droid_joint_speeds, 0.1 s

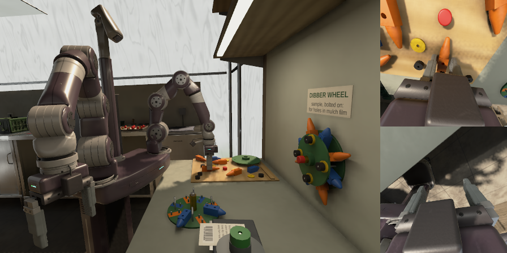R joints 52 -14 34 113 0 47 -52, 229 -401 147, 1 0 -100, 0 -100 0, 94. L joints 25 4 35 120 0 22 -3, 302 303 36, 0 0 -100, 37 -93 0, 35. Torso joints 615. Base. Camera 637 -619 403, -43 89 -15, 90 43 -4

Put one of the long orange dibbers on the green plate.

[0.00, 0.00, 0.00, 0.00, 0.00, 0.00, 0.00, 0.00, 0.02, 0.05, 0.05, -0.02, 0.00, -0.08, -0.02, 0.63, 0.000, 0.000, 0.000, 0.00]
